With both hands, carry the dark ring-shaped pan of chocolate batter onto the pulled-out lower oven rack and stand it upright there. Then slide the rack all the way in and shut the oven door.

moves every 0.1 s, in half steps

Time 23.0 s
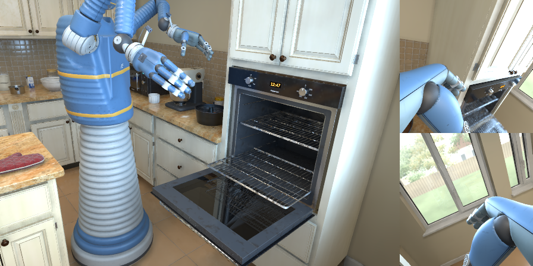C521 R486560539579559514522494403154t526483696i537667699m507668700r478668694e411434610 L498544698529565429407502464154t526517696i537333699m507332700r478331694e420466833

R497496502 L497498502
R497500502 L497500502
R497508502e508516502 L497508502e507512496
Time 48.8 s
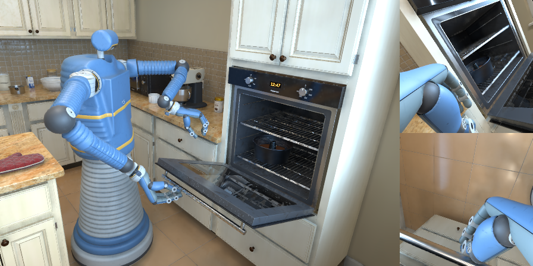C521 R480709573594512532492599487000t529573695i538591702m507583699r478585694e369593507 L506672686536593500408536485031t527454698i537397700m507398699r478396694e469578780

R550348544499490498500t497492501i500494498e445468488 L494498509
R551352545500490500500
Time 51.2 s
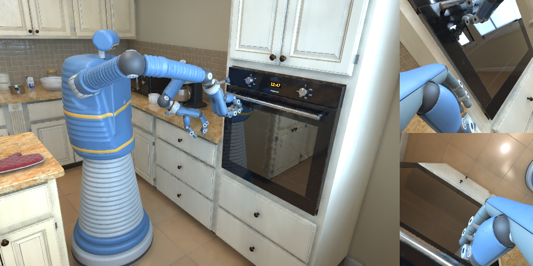C521 R562612648576517563488598487000t526565695i537586700m507583699r478585694e429544548 L506672687535594502407535485031t527454698i537397700m507398699r478396694e469577779

R537492535499498498500t503527490i499483494m501492497
R528496525499498498500t506543480i499475489m501488494
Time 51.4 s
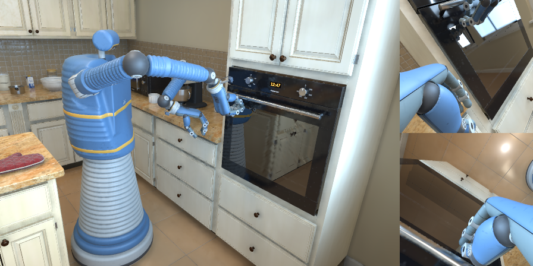C521 R566612651575518564488598486000t526570695i538585700m507581698r478585694e432545551 L506672687535594502407535485031t527454698i537397700m507398699r478396694e469577779

R519494518t505534484i499479491m501491495
R509496511t503525488i497483493m500494497
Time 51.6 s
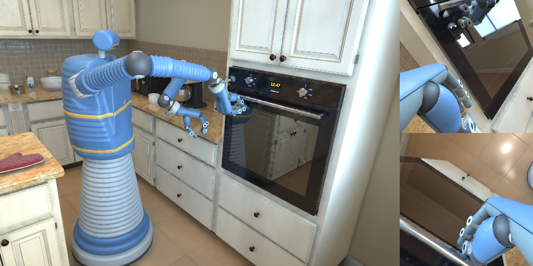C521 R568611652575518564489598486000t527574693i542585700m507581698r478585694e434545553 L506672687535594502407535485031t527454698i537397700m507398699r478396694e470577779

Rt502516492i494488495m500496498
Rt501509495i497491497m500497499
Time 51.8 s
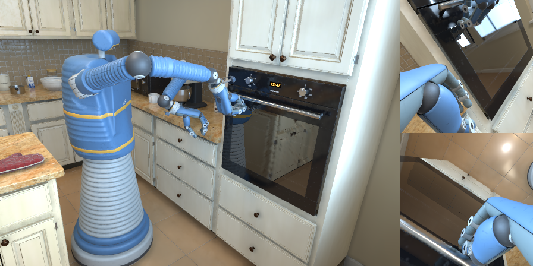C521 R568612652575517564489598486000t525573693i539586700m507581698r478585694e434546554 L506672687535594502407535485031t527454698i537397700m507398699r478396694e470577779

Rt501503497i499494498m500499500
Rt500497500i499498500m499502501
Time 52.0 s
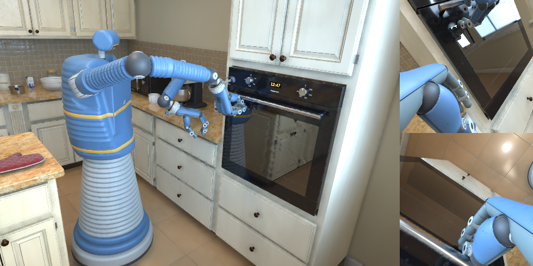C521 R568612652575517564489598487000t526572693i540586700m507581698r478585694e434546553 L506672687535594502407535485031t527454698i537397700m507398699r478396694e470577779

Rt499491502i500502501m499504502
Rt499490502i500503501
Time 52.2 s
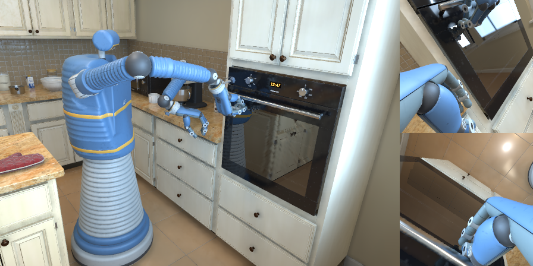C521 R568612652575517564489599487000t525571693i539587701m506583700r478585694e434546553 L506672687535594502407535485031t527454698i537397700m507398699r478396694e469577779

L498496504
L497496507
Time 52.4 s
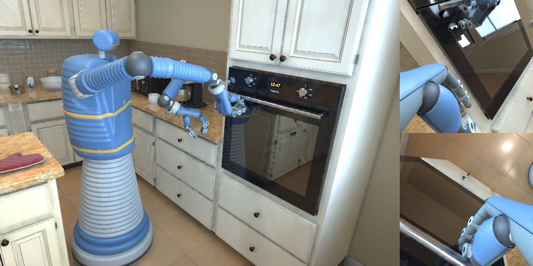C521 R568612652575516564489599487000t525570693i540589701m506585700r478585694e434546553 L506672687535594502407535485031t527454698i537397700m507398699r478396694e469577779

Rt501502500i499494498m500497499
Rt503521492i498482492m501492495 L497498507
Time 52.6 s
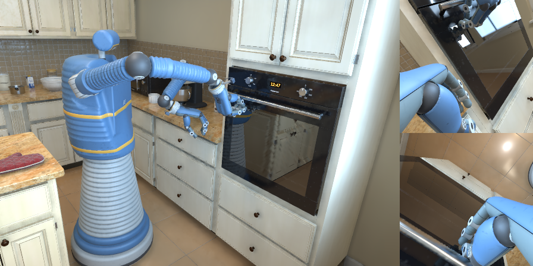C521 R568612652575516564490599487000t525571693i539587701m506584700r478585694e434546553 L506672687535594502407535485031t527454698i537397700m507398699r478396694e469577780

Rt505536483i497473488m502487493
Rt504528487i498479491m502490495 L497498502
